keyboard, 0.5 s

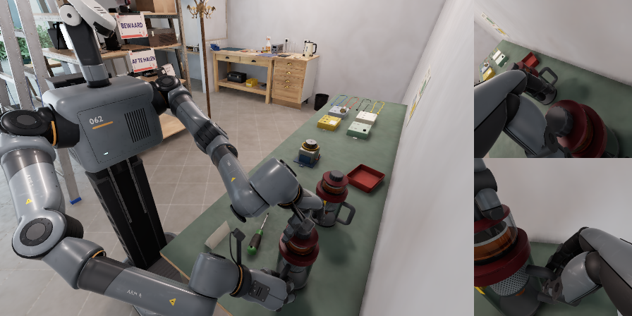R 115 578 290, 42 73 54, 79 0 -61, 9, tips 16 33 123, 25 59 124, 6 60 124, -14 43 56. L 169 457 361, 1 100 1, -84 1 -55, 96, tips 17 13 122, 29 -104 124, 6 -107 125, -13 -41 67. Camera 686, 0 56 83, 100 0 0

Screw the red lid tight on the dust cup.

R> x9 L> a1 f24 x21 thumb 0 -15 2 index -2 14 1 middle 0 13 0
